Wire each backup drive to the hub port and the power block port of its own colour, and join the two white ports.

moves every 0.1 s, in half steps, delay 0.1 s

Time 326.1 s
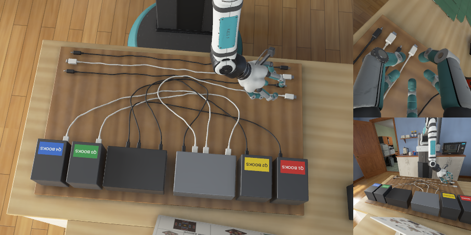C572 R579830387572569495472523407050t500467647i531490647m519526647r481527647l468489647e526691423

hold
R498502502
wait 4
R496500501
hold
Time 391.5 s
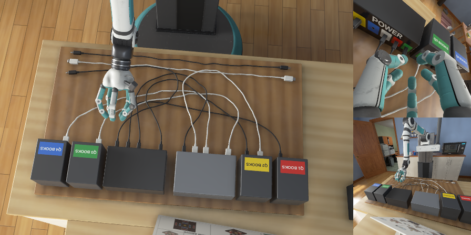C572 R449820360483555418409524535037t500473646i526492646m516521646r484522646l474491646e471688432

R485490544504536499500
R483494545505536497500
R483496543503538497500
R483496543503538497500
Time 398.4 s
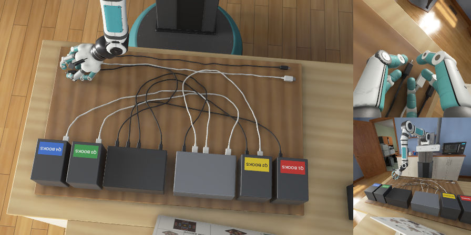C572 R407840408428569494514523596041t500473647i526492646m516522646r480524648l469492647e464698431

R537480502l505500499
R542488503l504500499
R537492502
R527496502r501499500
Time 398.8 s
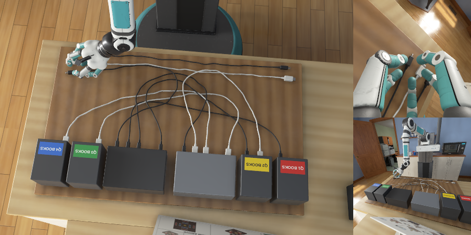C572 R415835408428569494514523596039t500473647i526492646m516522646r483523647l473491647e469692430

R515500501
hold
hold
hold
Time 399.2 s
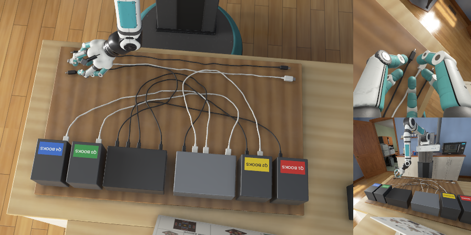C572 R418834408428569494514523596038t500473647i526492646m516522646r484522647l474492647e472691429

R482504502
R465506499500498500500
R455512499
R455518501502496500500
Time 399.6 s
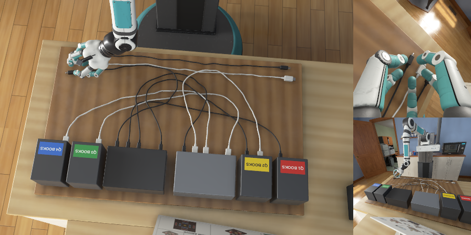C572 R413835408428569494514523596038t500473647i526492646m516522646r484522647l474492647e469692430

R465528501
R478534501
R490532500
R494524501
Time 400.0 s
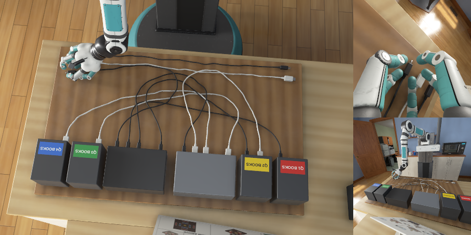C572 R407841408428570493512522597038t500473647i526492646m516522646r484522647l474492647e464698431

hold
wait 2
R500506502t500504500i497501500m498498500r501498501l502502501
R500508502t500507500i494502500m496495500r503495501l505503501
R498510502t500510500i491503500m494492500r504493501l507504501
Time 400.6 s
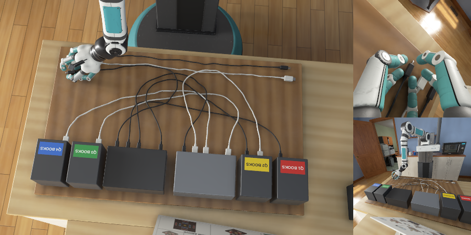C572 R407843408429570493512522597036t500474647i525492646m516522647r486520646l477491646e463700431

R498510502t500511500i489503500m493491500r505492500l508504500
R500508502t500505500i495501500m497496500r498500500l498501500
R500506502t500504500i495502500m497495500
Rt500502498i497501498m498497498r500494498l503504498
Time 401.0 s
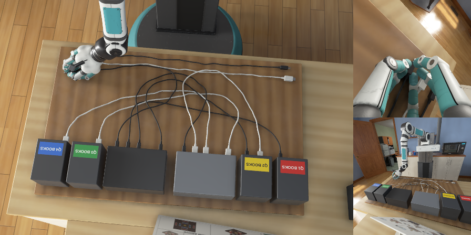C572 R407844408429570493512522597016t500485647i516495647m510513647r493515647l485492647e463702431

Rt500507496i491503494m494492494r504489495l510506495
Rt500511493i485505490m491487490r509483491l517509491
Rt500512493i484505489m490486489r510481488l519510488
Rt500509495i487504492m493490492r507483490l516509490
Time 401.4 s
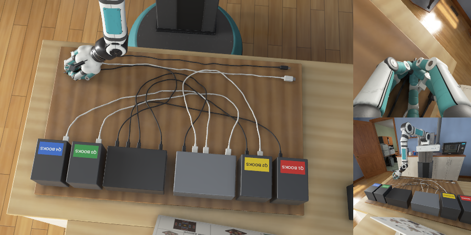C572 R406844408429570493512522597007t500490644i510497643m506508643r495514645l488492645e463702431

Rt500509494i487505491m492490491r507482488l516510489
Rt500506496i490503494m494492494r506486492l512508492
Rt500502498i497501498m498497498r502495497l504503497
R500498500t500499500i501500500m501500500r500501500l499500500
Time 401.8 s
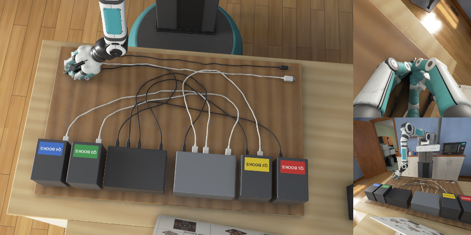C572 R406844408428570493512522597006t500491644i509497643m505507643r496514645l488492645e463702431

Rm501501500
R500496502t500500499r500500499
Rt500497500i502499500m502502500r498500499l498500499
R500498502t500491501i508498501m505507502r494502500l493500500
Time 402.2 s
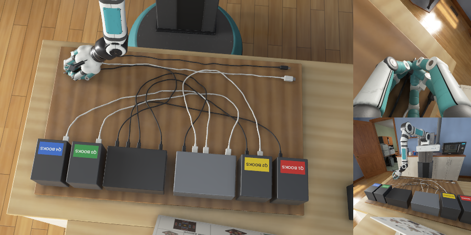C572 R406844408428570493512522597010t500489644i512496644m507509643r495516646l486492646e463701431

R500498502t500488502i512496502m508511503r492505501l489500501
R500494500t500488502i511497502m507510502r490507501l488500501
R500484500m505507502r494504501l493500502
R504472501i504499501m503504501l497500501
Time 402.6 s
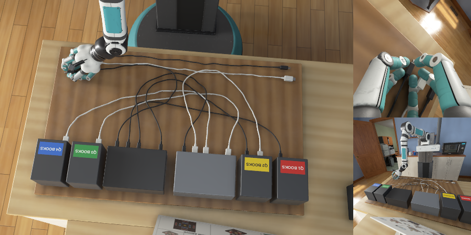C572 R406843408428570493512522597027t500479645i520493645m512516645r489519646l479492646e463700431

R515468503
R528474504
R538482504
R544488503
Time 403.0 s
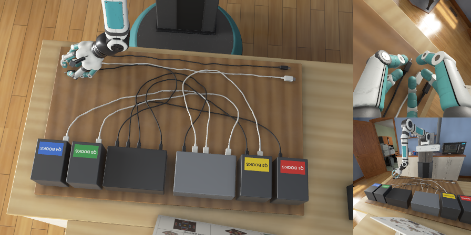C572 R409837408429570493512522597038t500473646i525492646m516521647r484522647l474492647e466694432

R537492502
R527496502
R513498501
R504500501
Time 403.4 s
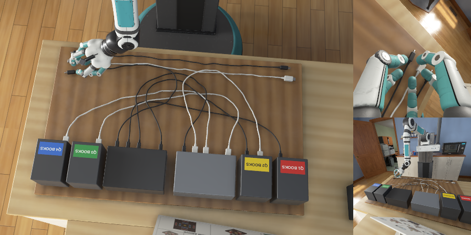C572 R417834409428569493512522597038t500473646i525492646m516522647r484522647l474492647e471691430

hold
hold
R482504502
R465508501498498500500
R455514501
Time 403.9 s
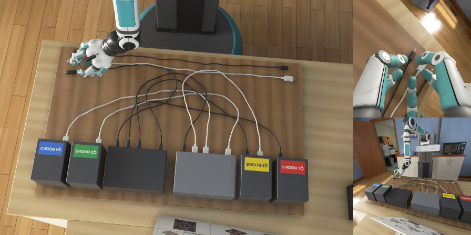C572 R416834409428569493512522597038t500473646i525492646m516522647r484522647l474492647e470692430

R455518499498498500500
R465528499500498500500
R478534501
R490532500
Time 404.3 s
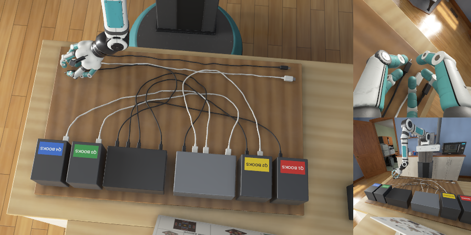C572 R407838408428569492511523597038t500473646i525492646m516522647r484522647l474492647e464696432

R496524501
R498512500
hold
hold
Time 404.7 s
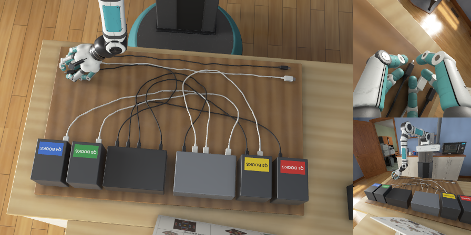C572 R406843408428569492511523597037t500473646i525492646m516522647r486521646l476491646e462700432

Rr497501501
R500506502t500501500i499500500m499499500r499499501l499501501
R501508504t500505500i496501500m497496500r501496501l503502501
R499508504t500508500i492502500m495493500r503494501l506503501
R499510504t500510501i490503501m493491500r504492501l508504501
Rt500505500i490503500m496495499r502496500l501502500
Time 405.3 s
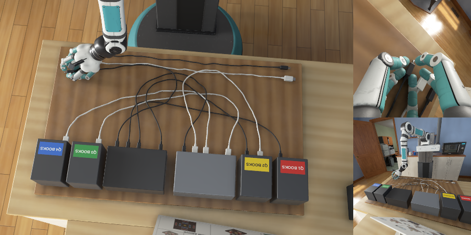C572 R406843408429569492511523597025t500479646i521493647m513517647r489517647l481492647e462701432

R500508502t500505500i495502500m496495500r497501500l497501500
R500508502t500502499i498501499m499498499r499497499l501504499
R500506502t500505497i494502496m496494496r502492497l507505497
Rt500509495i488504492m492489492r506486493l513508494
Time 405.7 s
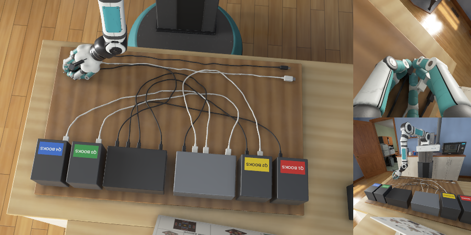C572 R406844409429569491511523597015t500485646i514495647m509512646r493515646l485492646e462702431

Rt500513492i482506488m489485488r510481488l519510488
Rt500509495i488504492m492490493r507485491l514509491
Rt500505497i492503495m495494495r504487493l511508493
Rt500509494i487505490m492489491r508482488l516510488
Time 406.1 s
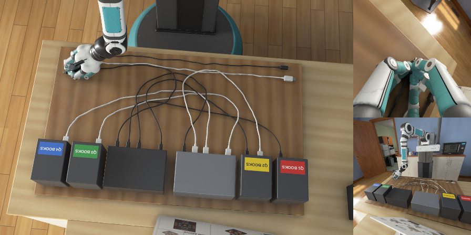C572 R406845409429569492511523597006t500489644i509497643m505507643r496513645l489492645e462702431

R500500500
R500488500
R500472502t500509495i487505491l515510489
R502454502500494500500r507482488
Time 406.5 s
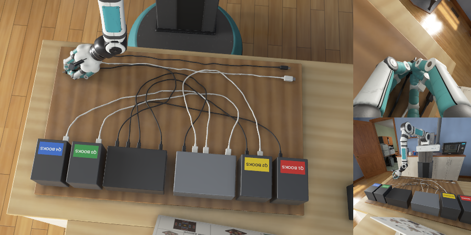C572 R406843409428569492511523597006t500490643i508497643m505507643r496513645l489492645e462701432

R502444502500488500500
R502438502498476500500
R504438501498468500500
R506440501498464500500
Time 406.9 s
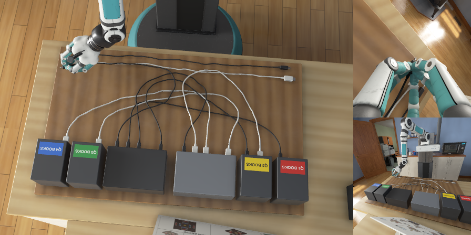C572 R406830408430569482498523597006t500490644i508497643m505507643r496513645l489492645e462690436

R506440501500462500500
R504440501500462500500
R506440499498462500500
R508442498498462498500
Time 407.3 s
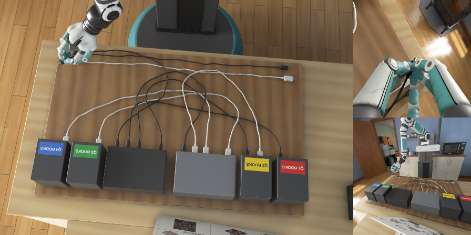C572 R408817407438569463471523593006t500490644i508497643m505507643r496513645l489492645e461676445

R509442496498462498500
R511444494498462498500
R516446490498462500500
R525452484500462500500
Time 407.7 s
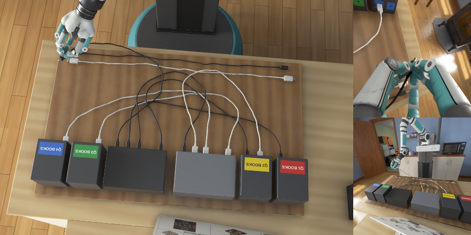C572 R410804406451569447447525581006t500490644i508497643m505507643r496513645l489492645e461665457

R534464478500462498500
R538482469498462498500
R540502465498462498500
R534518458500462498500
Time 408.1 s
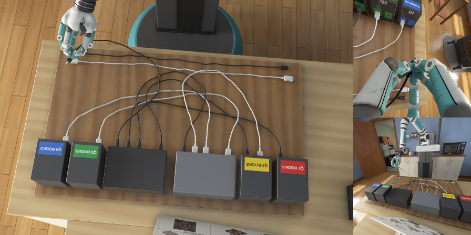C572 R418798400467568435427525563006t500490644i508497643m505507643r496513645l489492645e463659463

R525526454500462498500
R516532452500462498500
R511536448498464498500
R508544441498472498500
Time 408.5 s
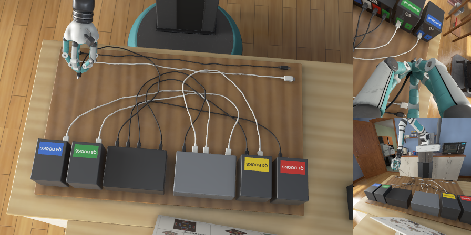C572 R424803390487569428413526541006t500490644i509497643m505507643r496513645l489492645e459664459

R506554433500480500500
R504560423500490500500
R501564420
R501566418
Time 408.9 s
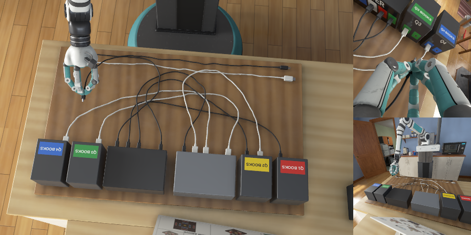C572 R425815374497568427408527530006t500490644i509497643m505507643r496513645l489492645e455677450

R499564420
R499558429
R499550439
R500542451
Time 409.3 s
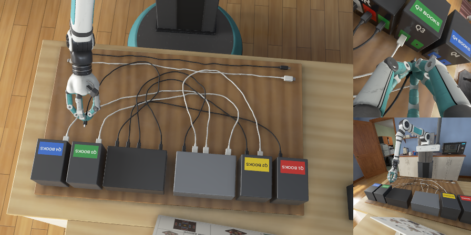C572 R425828358497568427408527530006t500490644i508497643m505507643r496513645l489492645e455693440

R498534462
R498526472
R498518482
R498508492
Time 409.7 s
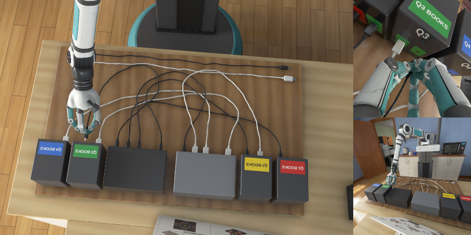C572 R424835350496568427408527530006t500490644i508497643m505507643r496513645l489492645e456703435

hold
hold
hold
R502502498501500504500
R503502495502500508500
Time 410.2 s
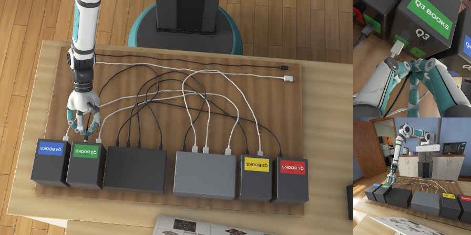C572 R424835349496568427408527530006t500490644i508497643m505507643r496513645l489492645e457704435

R505504493502500510500
R503502493502502510500
R501502494
R500500492499500504500
